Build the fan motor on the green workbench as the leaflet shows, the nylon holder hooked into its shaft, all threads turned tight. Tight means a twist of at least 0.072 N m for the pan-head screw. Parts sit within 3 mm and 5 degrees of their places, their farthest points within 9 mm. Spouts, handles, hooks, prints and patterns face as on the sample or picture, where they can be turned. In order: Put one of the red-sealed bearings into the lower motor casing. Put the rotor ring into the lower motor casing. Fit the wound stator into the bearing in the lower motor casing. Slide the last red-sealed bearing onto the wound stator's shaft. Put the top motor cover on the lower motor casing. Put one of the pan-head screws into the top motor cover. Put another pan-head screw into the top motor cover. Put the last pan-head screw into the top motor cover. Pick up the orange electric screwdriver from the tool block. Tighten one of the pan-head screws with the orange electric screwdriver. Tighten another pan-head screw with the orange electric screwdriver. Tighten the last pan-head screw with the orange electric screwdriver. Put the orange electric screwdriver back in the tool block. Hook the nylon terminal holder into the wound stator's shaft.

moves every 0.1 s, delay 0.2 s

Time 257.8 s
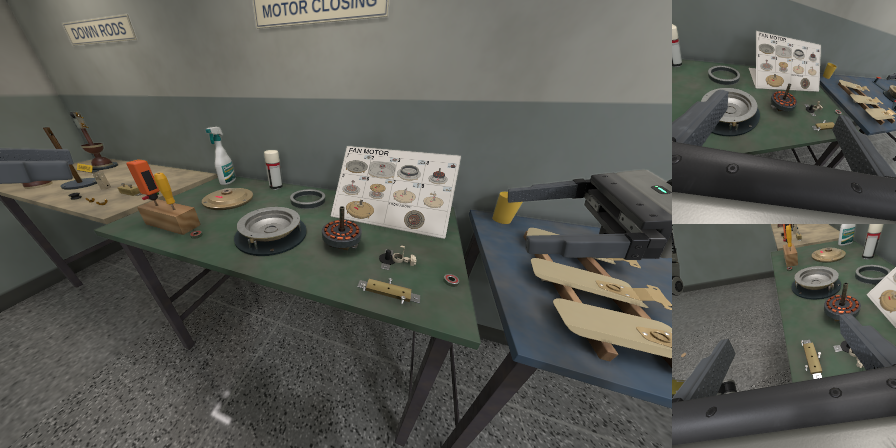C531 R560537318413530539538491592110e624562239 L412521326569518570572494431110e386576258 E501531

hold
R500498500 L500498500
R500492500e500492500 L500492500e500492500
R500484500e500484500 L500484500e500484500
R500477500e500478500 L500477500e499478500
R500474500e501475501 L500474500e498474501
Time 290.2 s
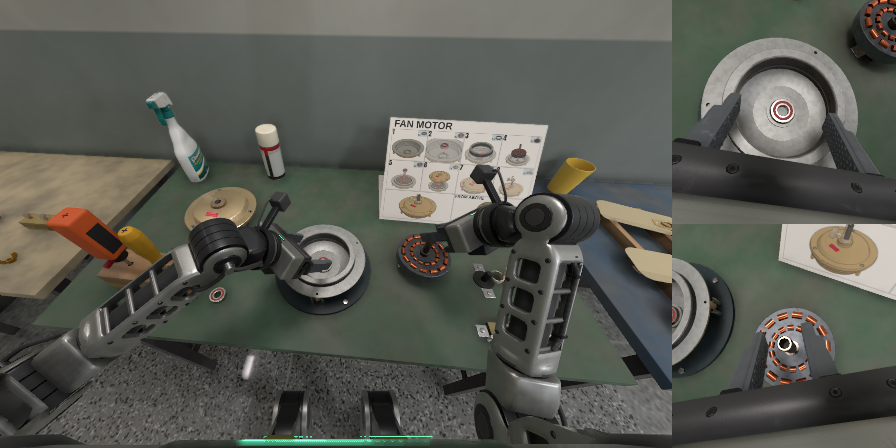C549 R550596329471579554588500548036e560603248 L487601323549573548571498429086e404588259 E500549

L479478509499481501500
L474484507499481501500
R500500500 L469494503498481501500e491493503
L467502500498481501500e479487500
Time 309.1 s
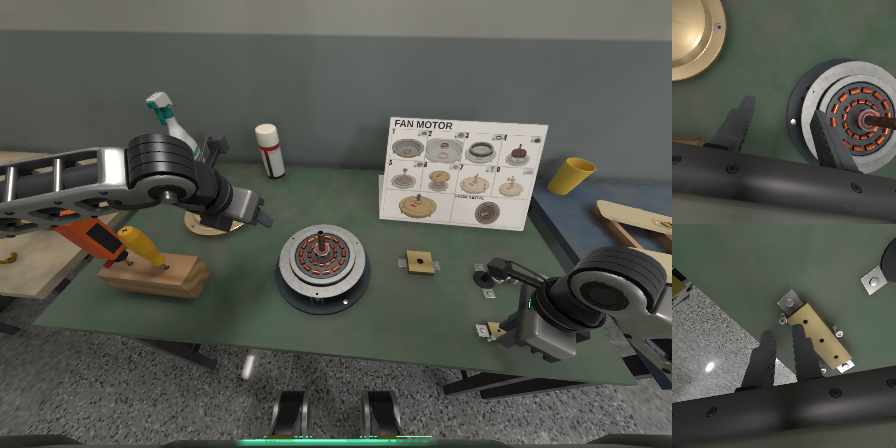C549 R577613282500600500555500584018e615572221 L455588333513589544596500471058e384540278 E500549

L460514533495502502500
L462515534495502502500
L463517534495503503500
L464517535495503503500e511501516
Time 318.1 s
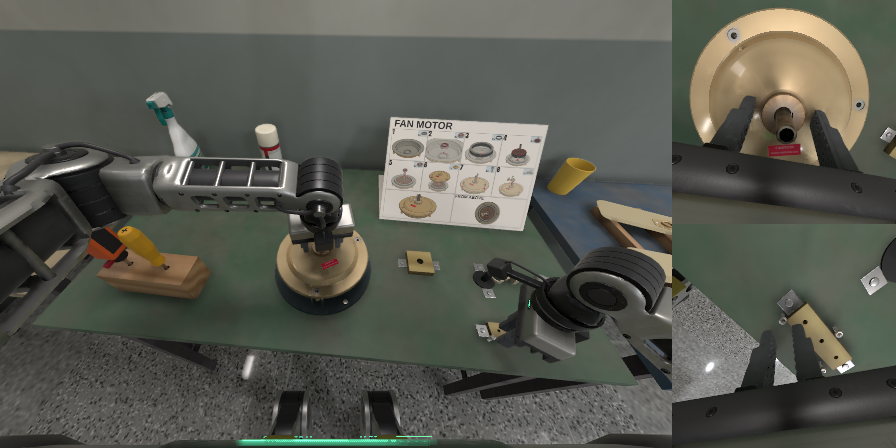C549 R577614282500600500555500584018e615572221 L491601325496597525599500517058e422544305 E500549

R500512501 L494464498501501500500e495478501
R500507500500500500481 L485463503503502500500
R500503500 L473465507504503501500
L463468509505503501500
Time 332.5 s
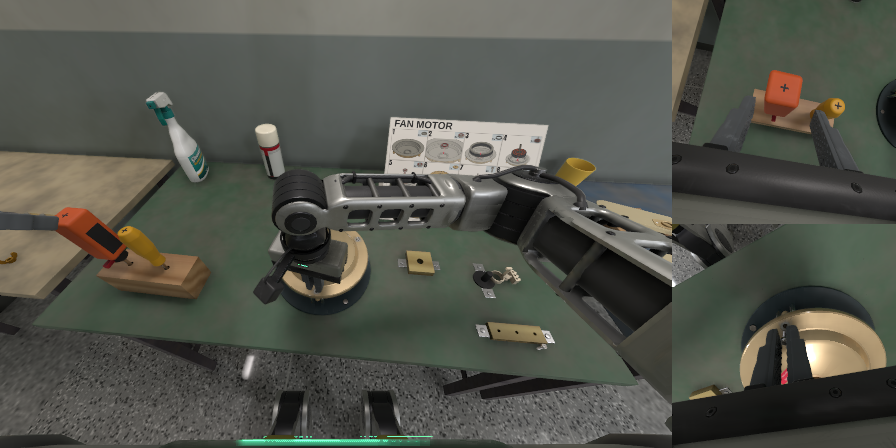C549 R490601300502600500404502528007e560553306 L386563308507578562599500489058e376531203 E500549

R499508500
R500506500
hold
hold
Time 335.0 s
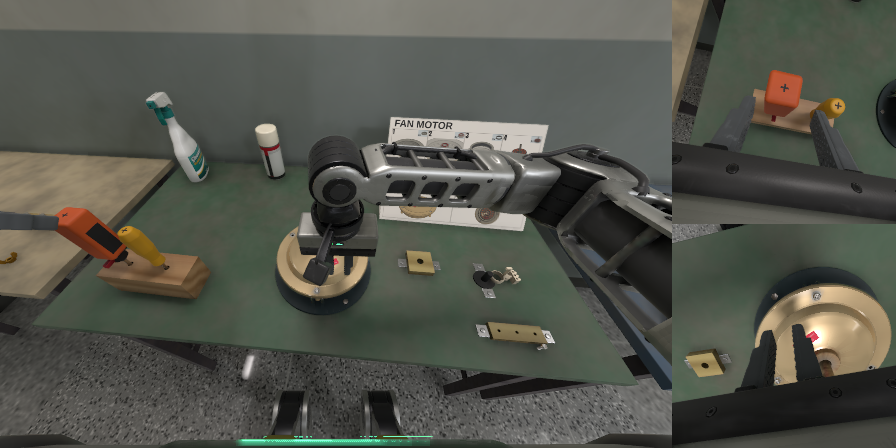C549 R503592305502600501400502502018e571546306 L386563308507578562599500489058e376531203 E500549

R550504494500482500500
R549507493499482499500
R548509492499482499500
R548511491500482500500
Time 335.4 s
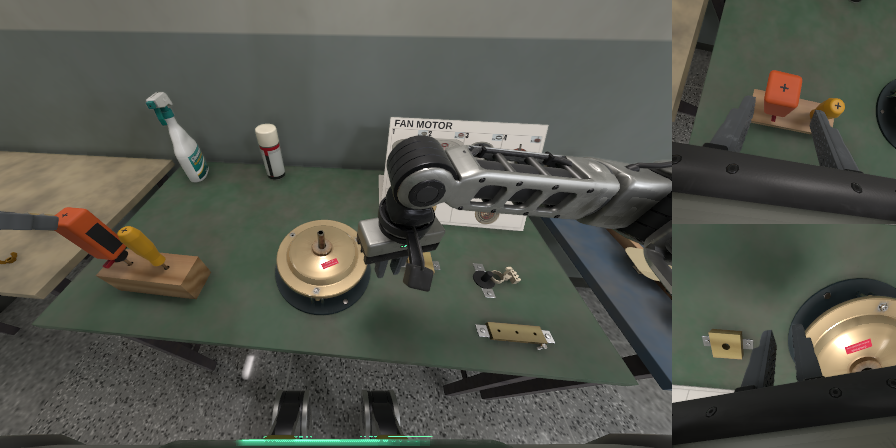C549 R525592303501600502403502475018e593544297 L386563308507578562599500489058e376531203 E500549

R547511490500481500500
R547512489499481500500
R547513489499482500500
R547514488500482499500
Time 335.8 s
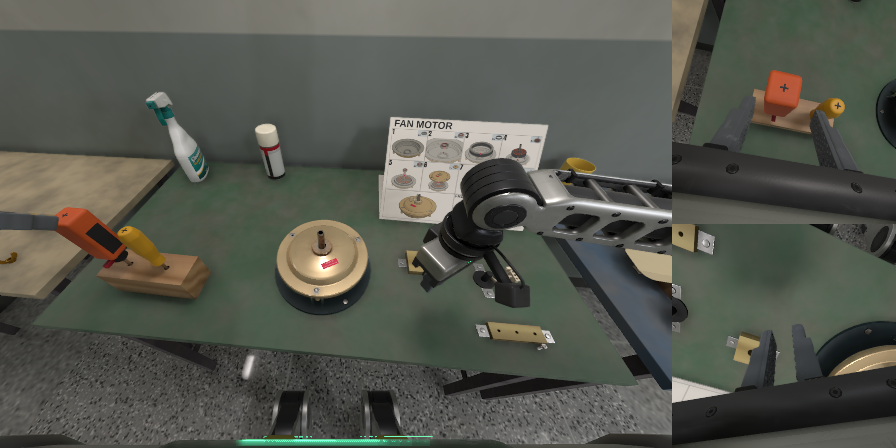C549 R546597299501600502414502449018e612543280 L386563308507578562599500489058e376531203 E500549

R546514486500481499500
R546514485499481500500
R545515485499482500500
R545515484500482500500
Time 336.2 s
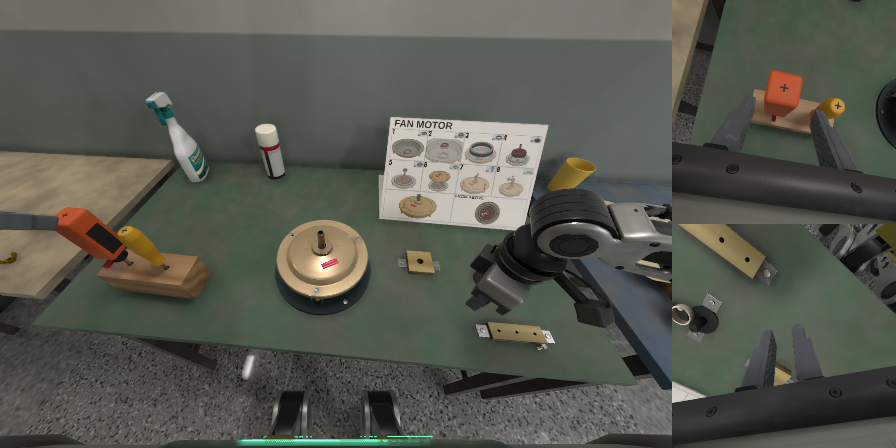C549 R564602294500600502429501430018e625538257 L386563308507578562599500489058e376531203 E500549

R545514483500481499500
R543514481500481499500
R540514480499483500500
R531510484499487500500e498488473
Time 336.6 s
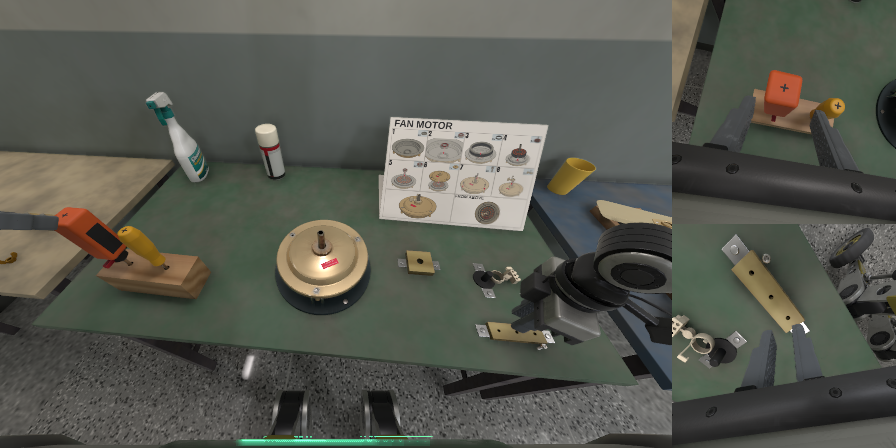C549 R586609285500600501454501411018e629530236 L386563308507578562599500489058e376531203 E500549

R520506489500491500500e497495483
R510503495500495499500
hold
hold
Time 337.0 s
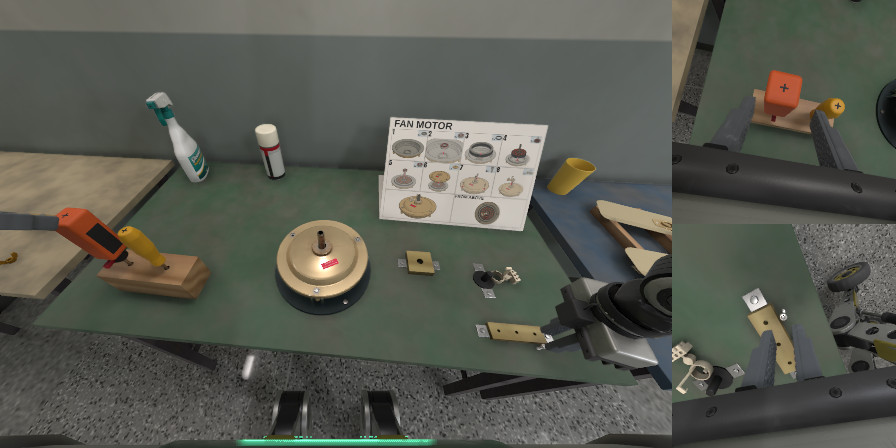C549 R597613280499600501469500405018e628524224 L386563308507578562599500489058e376531203 E500549

hold
R500504500
R500509500
R500514500
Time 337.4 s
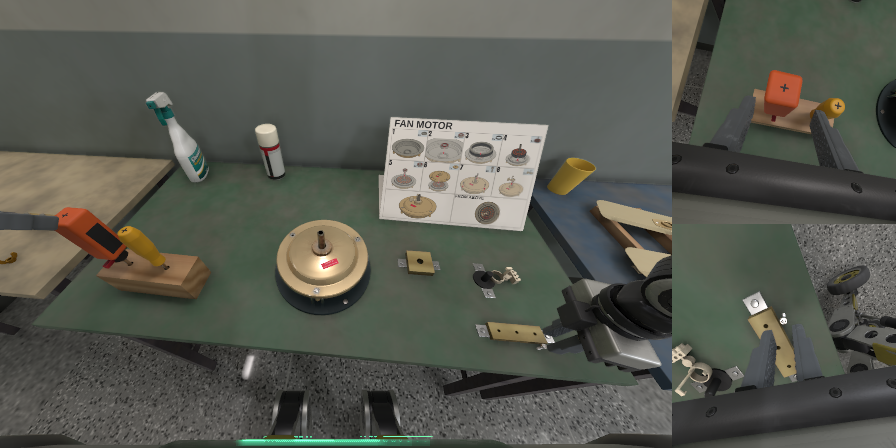C549 R598613279500600500470500404018e628524223 L386563308507578562599500489058e376531203 E500549

R500517500500500501500
R500514499
R500508500
hold
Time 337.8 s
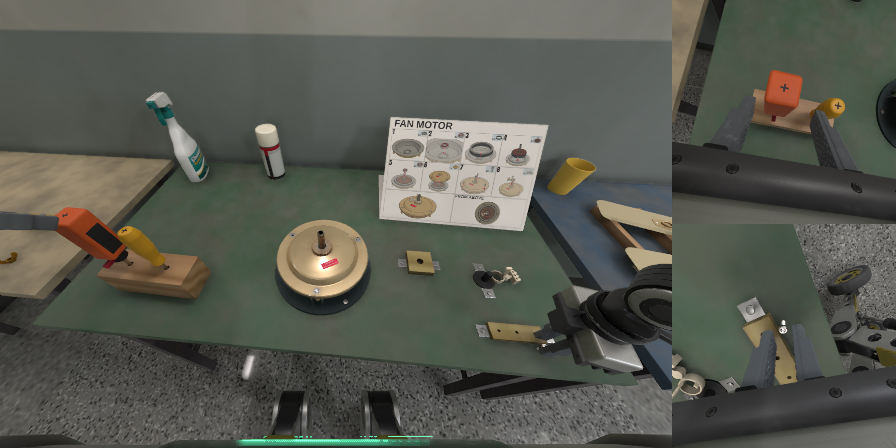C549 R598620279499600500470500405018e629526226 L386563308507578562599500489058e376531203 E500549

R500501500
R500500500500500500481
hold
hold
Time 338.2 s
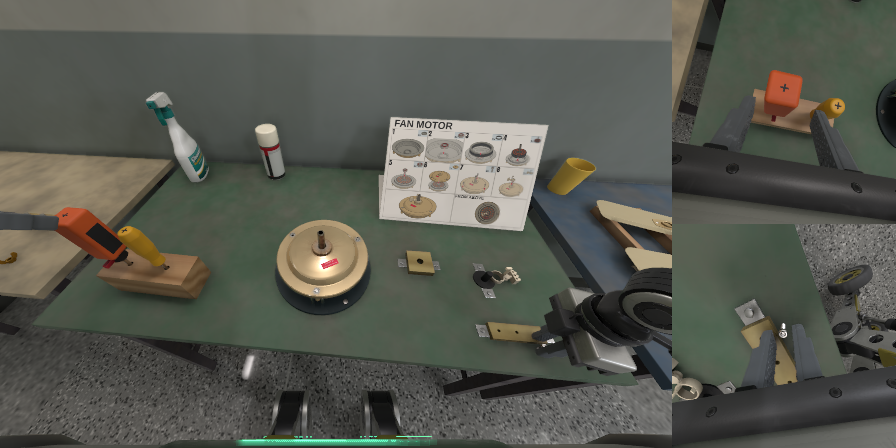C549 R598621279499600500470500405018e629526227 L386563308507578562599500489058e376531203 E500549

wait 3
R500496500
R500491500
R497485503
R492481507
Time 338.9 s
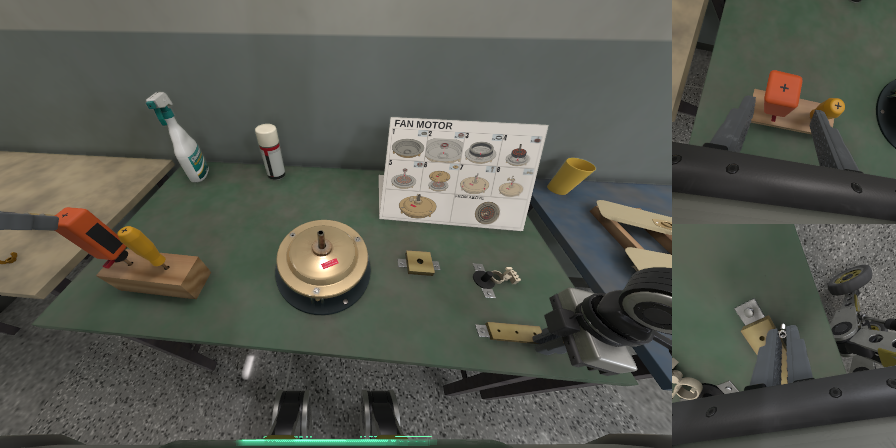C549 R598620279499600500470500405007e629526227 L386563308507578562599500489058e376531203 E500549

R481482516
R470484524500501500500
R463486528
R460486529500501500500
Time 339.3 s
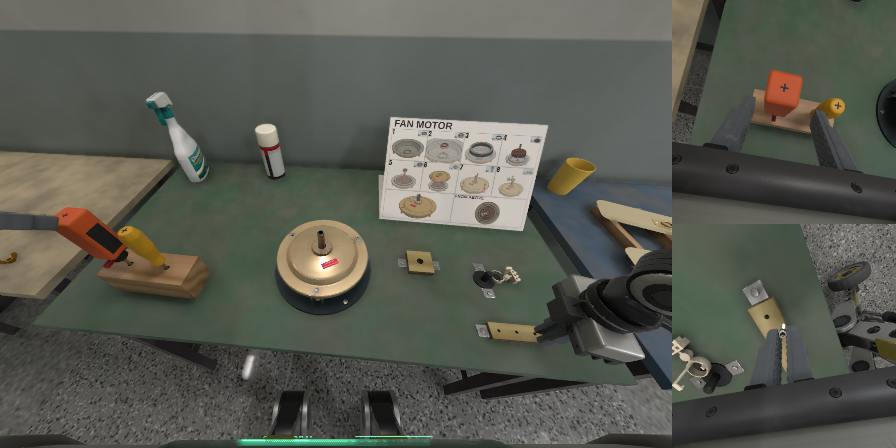C549 R594613283499600500470500405007e629526228 L386563308507578562599500489058e376531203 E500549

R458486529
R457487529500501500500
R457488527e485512553
R456488526501501500500e480510552
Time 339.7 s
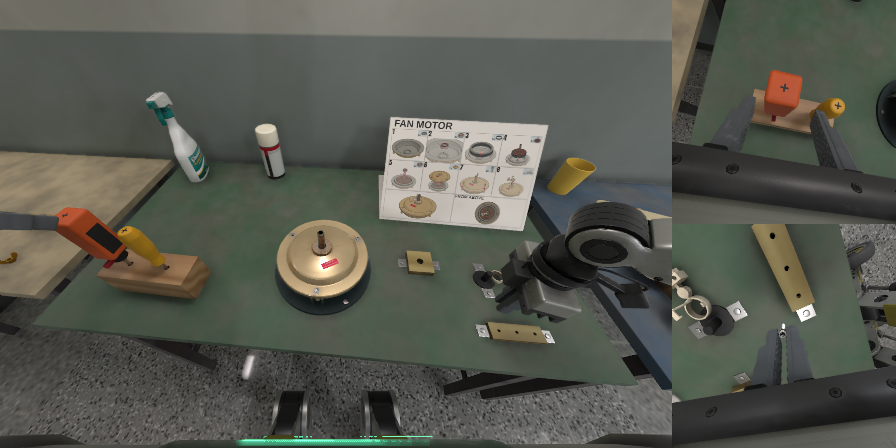C549 R576607295500600500469500405007e628535247 L386563308507578562599500489058e376531203 E500549

R456488526e476509550
R455489525500501501500
R455488525500502501500
R454489524
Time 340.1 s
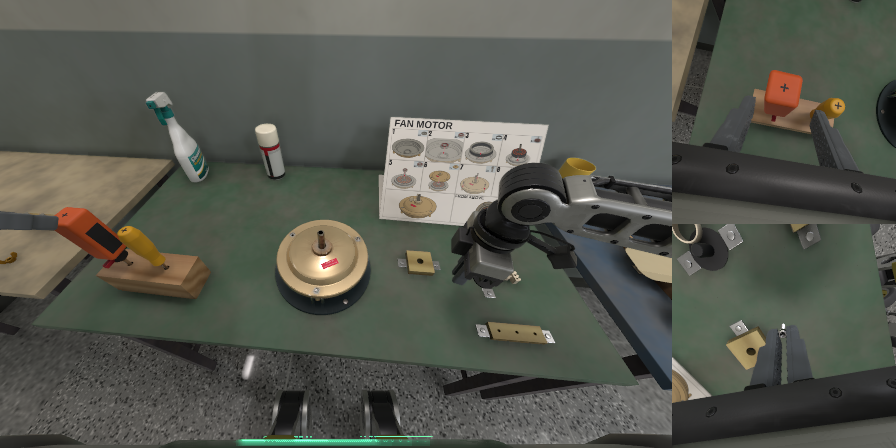C549 R557601307500600500468500405007e619540270 L386563308507578562599500489058e376531203 E500549

R453490523
R453490523
R454491522500501500500
R453492521
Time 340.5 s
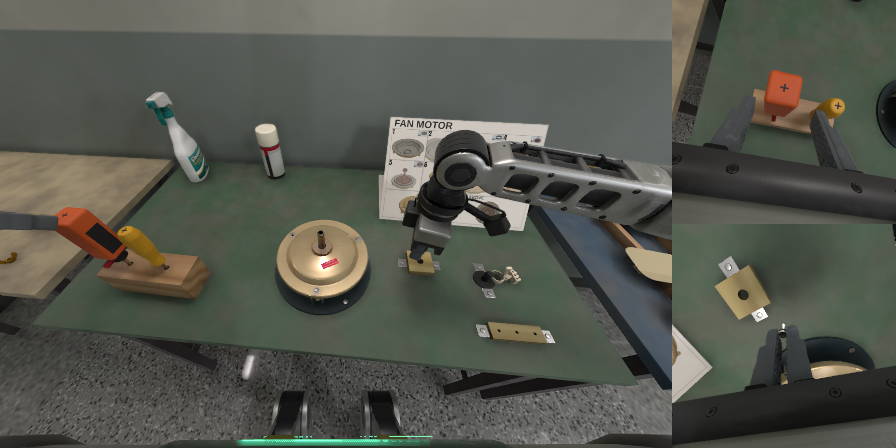C549 R537597317500600500466500406007e604542289 L386563308507578562599500489058e376531203 E500549

R452493521501501501500
R452494520501501501500e453494521
R451495519
R451497518501501501500
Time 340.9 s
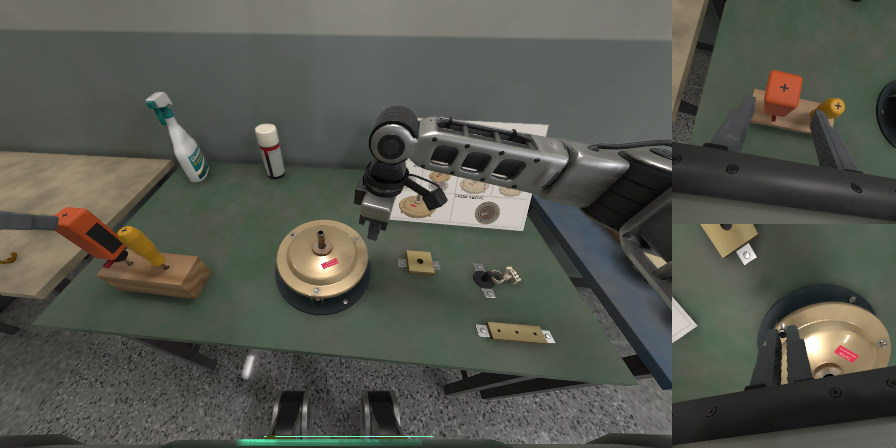C549 R517593327500600500465500407007e584542302 L386563308507578562599500489058e376531203 E500549

R450500517
R450503515500501500500
R451508511500501500500
R453513507
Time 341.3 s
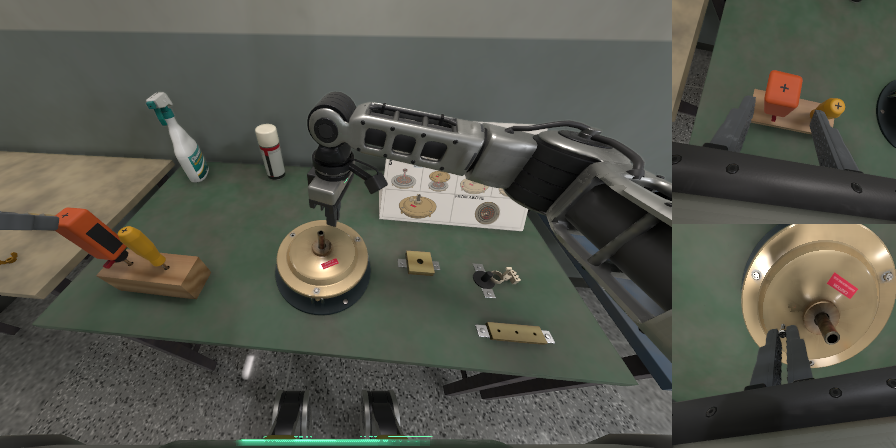C549 R495592335499600500463500407007e562541308 L386563308507578562599500489058e376531203 E500549

R462516503501501500500
R473516500
R487511499
R496505499500500501500
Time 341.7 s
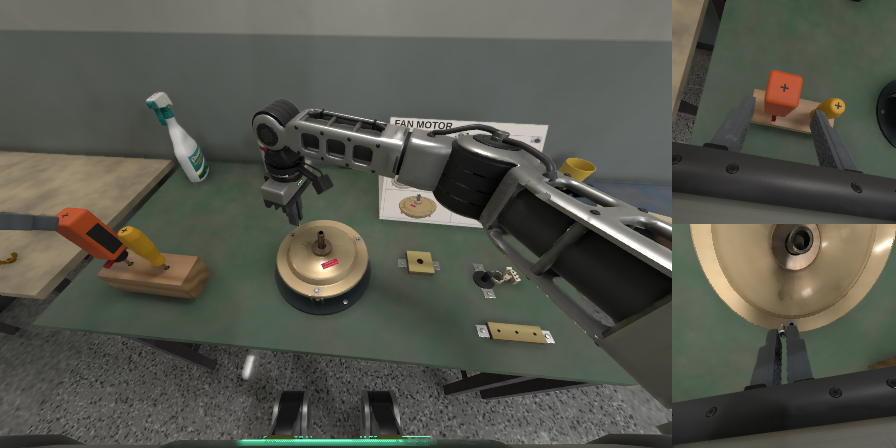C549 R475597338500600500462500408007e540542307 L386563308507578562599500489058e376531203 E500549

R500502501
hold
R500500500
hold
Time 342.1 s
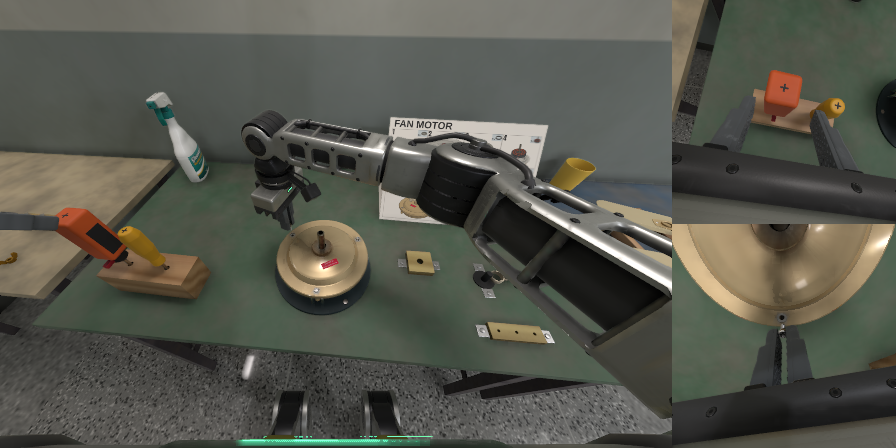C549 R471600338499600500461500408007e537543306 L386563308507578562599500489058e376531203 E500549

hold
R500502500501500500500
R500505500
R501509500502500499500
R501511500
